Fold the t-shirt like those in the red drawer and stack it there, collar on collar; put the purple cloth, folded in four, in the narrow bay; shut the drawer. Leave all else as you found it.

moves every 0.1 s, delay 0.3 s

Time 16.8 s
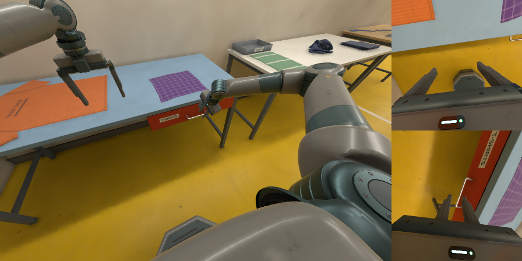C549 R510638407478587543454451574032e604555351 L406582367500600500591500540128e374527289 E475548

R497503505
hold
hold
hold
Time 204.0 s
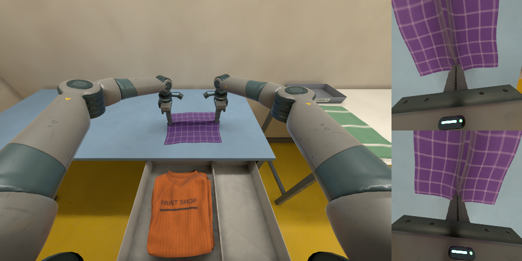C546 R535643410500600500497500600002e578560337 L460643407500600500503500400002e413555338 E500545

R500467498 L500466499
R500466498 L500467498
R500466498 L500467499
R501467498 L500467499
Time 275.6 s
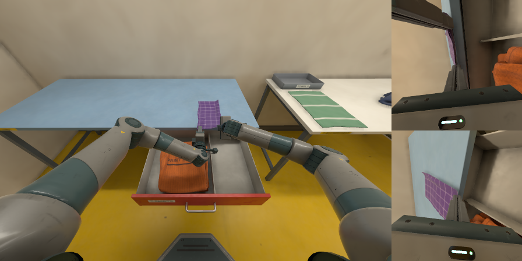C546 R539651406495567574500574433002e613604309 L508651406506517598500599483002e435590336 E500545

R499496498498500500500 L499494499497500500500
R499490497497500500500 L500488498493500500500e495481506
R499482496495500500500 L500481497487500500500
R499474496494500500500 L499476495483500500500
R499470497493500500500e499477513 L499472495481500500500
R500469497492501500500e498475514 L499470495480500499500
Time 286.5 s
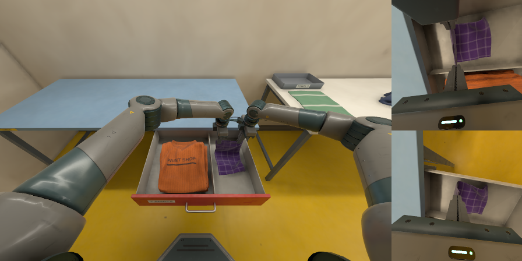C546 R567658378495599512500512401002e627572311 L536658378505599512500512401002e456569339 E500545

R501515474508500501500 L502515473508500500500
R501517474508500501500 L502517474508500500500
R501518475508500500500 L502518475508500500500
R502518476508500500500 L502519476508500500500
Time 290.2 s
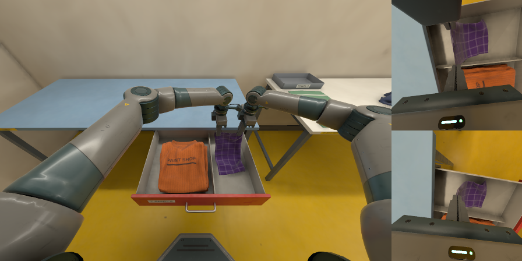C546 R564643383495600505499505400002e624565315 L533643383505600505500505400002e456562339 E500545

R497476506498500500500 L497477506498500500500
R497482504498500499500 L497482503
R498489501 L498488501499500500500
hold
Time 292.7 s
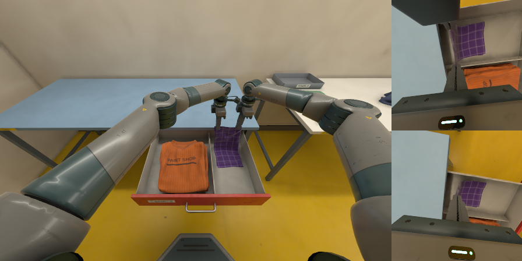C546 R566645395495600500499500400002e613565323 L535645395505600500500500400002e470564335 E500545

R504520489506500500500 L503520488506500500500e483508505
R503517483506500500500 L502517482506500499500e472504508
R503514479506500501500 L502514478506500499500
R503512476506500501500 L502512475506500499500
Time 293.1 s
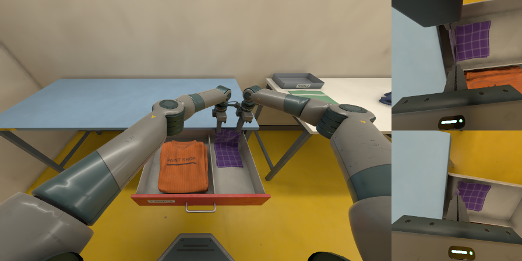C546 R567653396495600502499502400002e613569322 L537653396505600503500503400002e476570332 E500545

R503510475506500501500 L502510473506500500500
R502508474506500500500 L501508473506500500500
R502507474506500500500 L501506472505500500500
R501507474506500500500 L501506473505500500500
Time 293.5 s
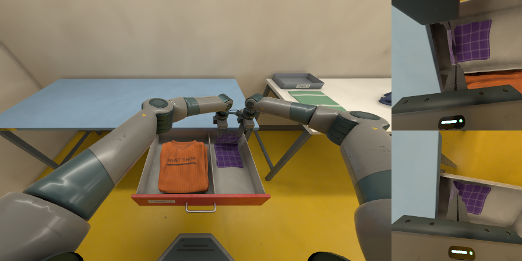C546 R569658390495599509499509400002e620571317 L538658390505599510500510400002e467570336 E500545

R501508473506500500500 L501507473505500500500e490498502
R501509474506500500500 L501509474506500500500e494499502
R501510475506499500500e516504484 L501511474506500500500e495500501
R501511476506499500500 L501512475506500500500e497503500
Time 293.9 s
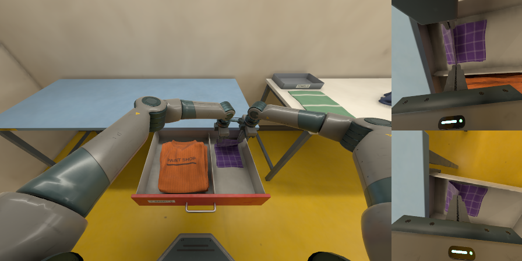C546 R569661382495599516499516401002e627573311 L538661382505599516500516401002e461570338 E500545

R501513477505500500500 L500513477505500500500e497506499
R501514477505500500500 L500514478505500500500e500506499
R500515478505500501500 L500516478505500500500
R501515479505500500500 L501516480505500500500
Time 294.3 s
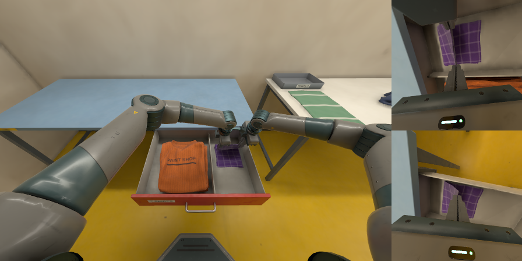C546 R570664375495597522500522403002e633574305 L539664375505597523500523403002e458569338 E500545

R500514481505500500500 L501514481505500500500
R500512485504500500500 L500511485
R500509489503500500500 L500508489503500500500
R499505493502500500500 L499505493
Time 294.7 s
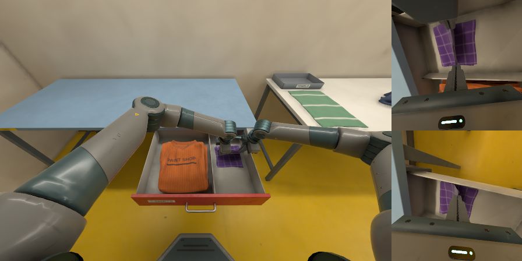C546 R570669369495596527500527404002e636576300 L539669369505596528500528404002e458570338 E500545

hold
hold
hold
hold
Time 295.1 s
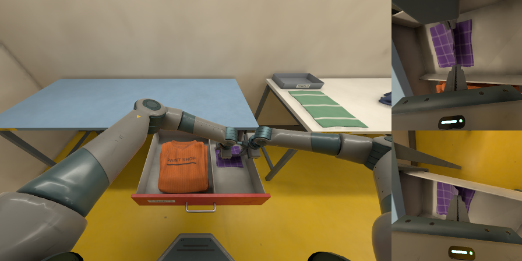C546 R570672366495595530500530405002e638579298 L539672366505595531500531405002e458572338 E500545

R499496503 L499495502
R499492507499500500500 L499492507499500500500
R498486513497500500500 L498486513497500500500
R498482518496500500500 L498483518496500500500
R497479521495500500500 L497480521495500499500
R497478522495500499500e486486519 L497478521495500499500
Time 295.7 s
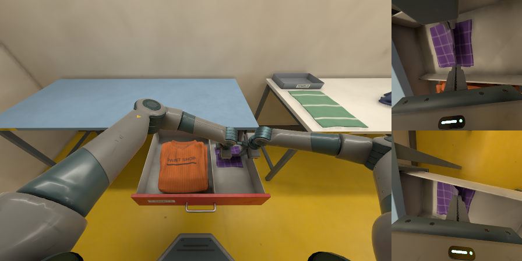C546 R570671366495595530500530405002e638579298 L539671366505595530500531405002e458572338 E500545

R497478522495500499500 L497478521495500499500
R497478521495500499500 L498478522495500500500
R498477520495500500500 L497478522495500500500
R498477520495500500500 L498477521496500500500
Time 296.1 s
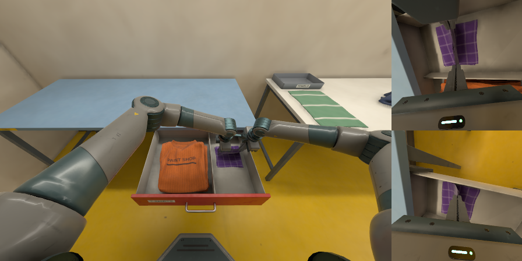C546 R570666372495597526500526403002e635576302 L539666372505597525500526403002e457570338 E500545

R498476520495500500500 L497476520496500500500
R497476519496500500500 L497476520496500500500
R496476519496500500500 L496477521496500500500
R497478520496500499500 L497479522496500500500
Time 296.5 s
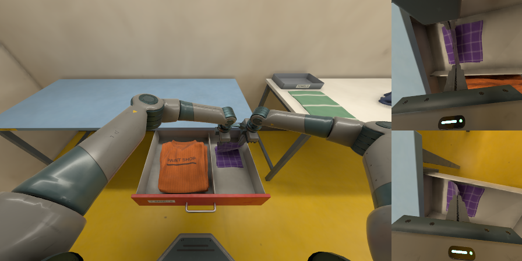C546 R569660379495598520500520402002e631572307 L539660379505598520500520402002e458567338 E500545

R497484522496500499500 L497484524496500500500
R497490523496500499500 L497490527496500500500
R497495524 L497496529
R497500523 L497501528
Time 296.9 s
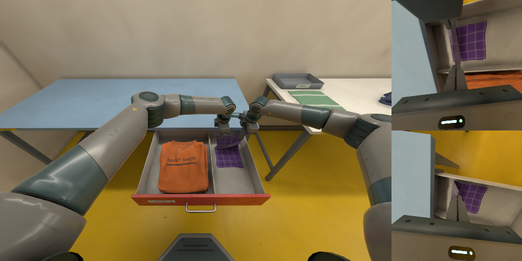C546 R569653385495599515500515401002e627569311 L538653386505599515500515401002e460565338 E500545

R498506515 L497506518501500500500e523508494
R499511504502500500500e495505503 L498510506503500500500
R500514491504500500500 L499514492505500500500
R501515482505500500500 L501515483505500500500
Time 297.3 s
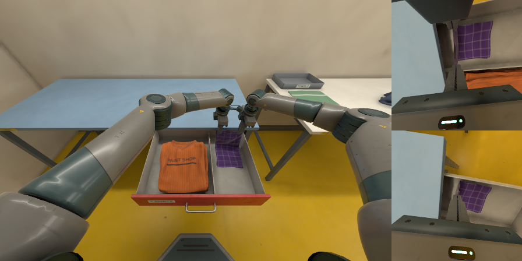C546 R568651392495599511500511401002e621568317 L538651395505599511500511401002e467567336 E500545

R501517477505500500500 L501517477505500500500
R502518476505500500500 L501518475504500500500
R502519476505500500500 L501519475504500499500
R501520476504500501500 L500520476504500499500
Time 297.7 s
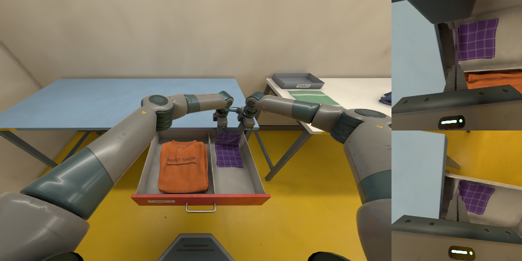C546 R568655392495599514500514401002e622569316 L538655395505599515500515401002e466567336 E500545

R501520476504500501500 L500521476504500500500
R501521476504500500500 L500521476504500500500e495508499
R501521476504500500500 L501521477504500500500e499507499
R501521477505500500500 L501520477505500500500
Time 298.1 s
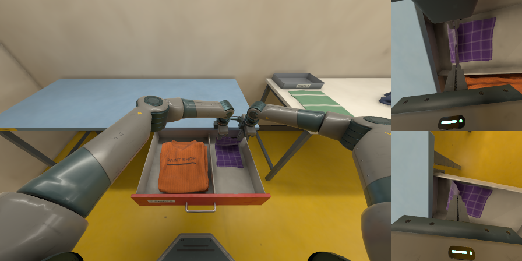C546 R569661385495598520500520402002e627572311 L538661388505598520500520402002e462569337 E500545

R501521477505500500500 L500520477504500500500
R500520477505500500500 L500520476504500500500
R500520477504500500500 L500520476504500500500
R500519478504500500500 L500520476504500500500
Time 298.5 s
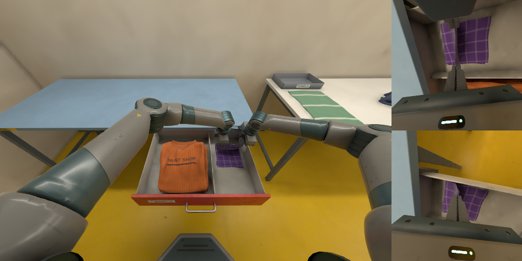C546 R569668378495597524500524403002e631576306 L539668381505597524500524403002e460571338 E500545

R501519479504500500500 L500519477504500500500
R501517480504500500500e507508489 L501517479504500500500
R500514483e505508491 L501513483
R500509488502500500500e503505494 L500510487
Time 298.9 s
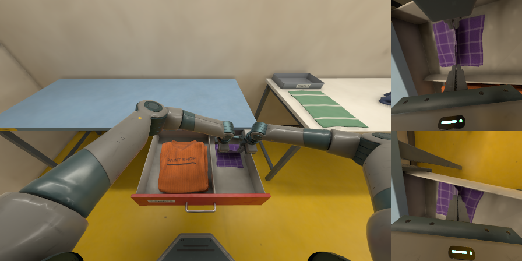C546 R569674372495596528500528404002e634580302 L539674374505596529500529404002e459574337 E500545

R500506492e501504497 L499506492501500500500
hold
L499500498
hold
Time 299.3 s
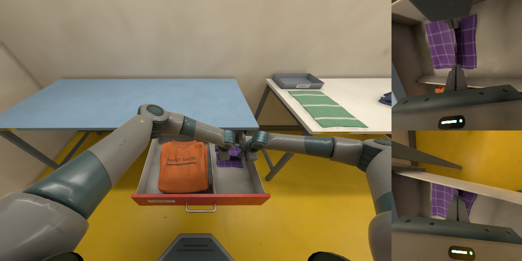C546 R570679367495595532499532405002e636583298 L539679369505595532500532405002e460577337 E500545

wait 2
R499500497502500500500 L499501497502500500500
R499502495503500500500 L499503495503500500500
R499505492504500500500 L498506491504500500500
R499508490505500500500 L498507488505500500500
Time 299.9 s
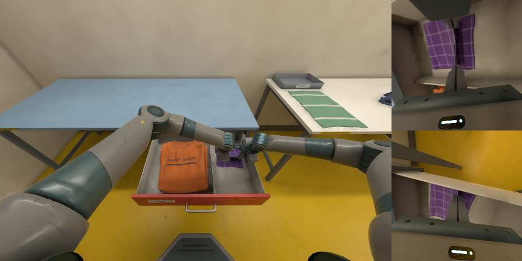C546 R570681366495595532500532405002e636583298 L539680368505595532500532405002e460578336 E500545

R498509488506500500500 L498509487506500501500
R498510487506500500500e504516487 L498509486506500501500
R499509487506500500500e504518485 L499509487506500500500
R499508488506500500500e504519484 L499508488505500500500
